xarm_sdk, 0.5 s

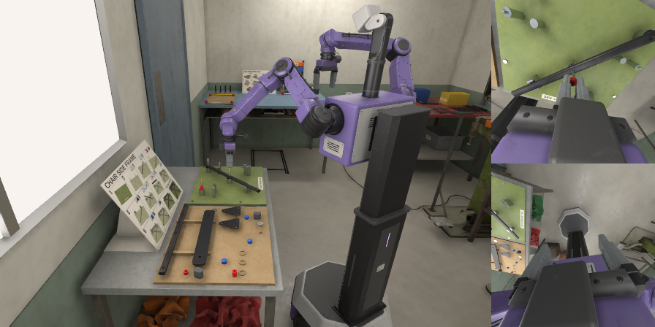R 357 -38 464, 0 0 -100, 0 -100 0, 94. L 421 453 115, 0 0 -100, 95 -32 0, 13. Base. Camera -743 992 702, 80 -43 -41, -47 -88 1
right.set_servo_cartesian([356.6, -37.5, 463.6, -180.0, 0.0, 0.0])
right.set_gripper_position(850)
left.set_servo_cartesian([421.5, 452.6, 114.6, -179.9, -0.2, 71.6])
left.set_gripper_position(118)
base.move(0.0, 0.0, 0.0)

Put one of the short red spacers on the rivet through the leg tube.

right.set_servo_cartesian([356.6, -37.4, 463.6, -180.0, 0.0, 0.0])
left.set_servo_cartesian([421.5, 452.2, 99.8, -180.0, -0.2, 71.5])
left.set_gripper_position(0)
